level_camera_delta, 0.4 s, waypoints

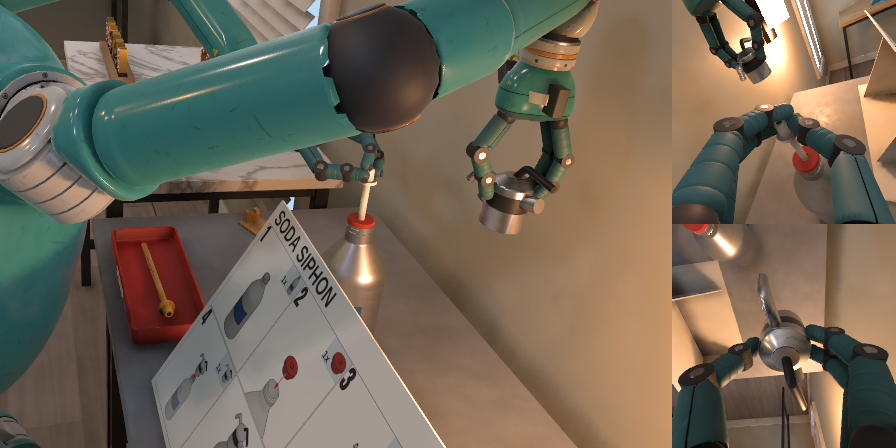R 250 310 745, 0 100 -1, 95 0 30, 42, tips 0 -30 145, 12 28 146, -12 29 146. L 91 352 844, 70 21 -68, -68 49 -55, 0, tips 0 10 144, 12 1 142, -12 -12 146. Base. Camera 646, 7 46 89, 99 -15 0

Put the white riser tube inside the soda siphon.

R500500500500500500485t500527490i500478493m500477493 L501546501500500500500t500489495i500503498m500519491
